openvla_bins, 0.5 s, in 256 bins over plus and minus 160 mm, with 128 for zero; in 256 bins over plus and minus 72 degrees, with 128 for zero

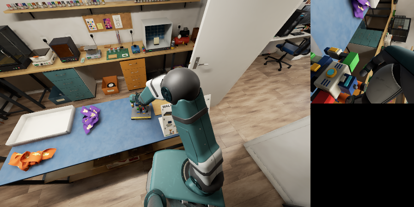R -138 -50 829, 17 -17 97, -99 -5 16, 30, tips 16 15 125, 15 78 126, 6 43 74. Base. Head 7 53. Camera 1686, 0 -60 -80

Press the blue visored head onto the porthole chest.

128 119 118 102 125 172 67 128 133 128 128 123 128 128 128 128 128 128 128 128 128
